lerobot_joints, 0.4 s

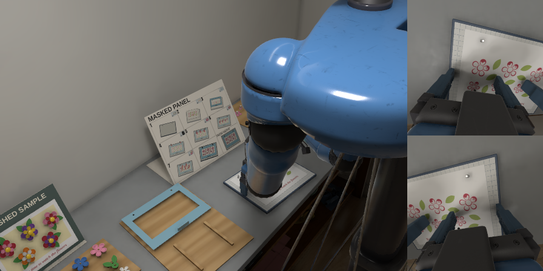R joints 33 -4 91 8 -83 -25, 380 -371 31, 12 9 -99, -14 -99 -10, 94. L joints -52 25 53 0 -69 45, 403 -191 31, 9 -11 -99, -12 -99 10, 93. Torso joints 809. Base. Camera -245 773 1107, 55 -59 -59, -75 -66 -4
{"right_j1.pos": 32.6, "right_j2.pos": -4.4, "right_j3.pos": 90.9, "right_j4.pos": 8.0, "right_j5.pos": -83.3, "right_j6.pos": -25.2, "right_grip.pos": 100, "left_j1.pos": -51.6, "left_j2.pos": 24.6, "left_j3.pos": 52.6, "left_j4.pos": -0.2, "left_j5.pos": -68.7, "left_j6.pos": 44.9, "left_grip.pos": 99, "t1.pos": 808.5, "forward.pos": 0.0, "left.pos": 0.0, "turn_left.pos": 0.0}

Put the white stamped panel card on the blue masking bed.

{"right_j1.pos": 32.3, "right_j2.pos": -5.0, "right_j3.pos": 94.8, "right_j4.pos": 8.0, "right_j5.pos": -86.5, "right_j6.pos": -24.4, "right_grip.pos": 100, "left_j1.pos": -51.2, "left_j2.pos": 22.8, "left_j3.pos": 58.9, "left_j4.pos": -0.2, "left_j5.pos": -73.2, "left_j6.pos": 44.5, "left_grip.pos": 100, "t1.pos": 808.4, "forward.pos": 0.0, "left.pos": 0.0, "turn_left.pos": 0.0}
